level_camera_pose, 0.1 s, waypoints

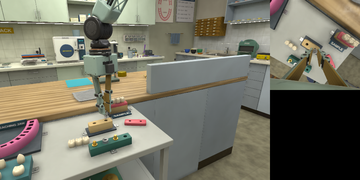R -142 303 675, 0 100 -1, 61 0 79, 22. Camera 408, 0 31 95, 100 1 0
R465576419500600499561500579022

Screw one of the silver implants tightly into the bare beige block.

R465576418500600500562500578000
